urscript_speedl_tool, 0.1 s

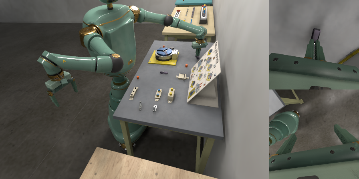R -402 530 636, 0 100 0, -55 0 -84, 110. L 491 751 1350, 0 100 1, -100 1 -6, 5. Base. Camera 805, -6 63 77, 100 10 0

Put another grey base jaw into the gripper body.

speedl(in_tool([0.000, 0.000, 0.000, 0.00, 0.00, 0.00]), a=5) # right
rq_move(0) # right
speedl(in_tool([0.058, 0.051, -0.172, -0.03, 0.05, 0.91]), a=5) # left
rq_move(255) # left
set_base([0.000, 0.000, 0.00])
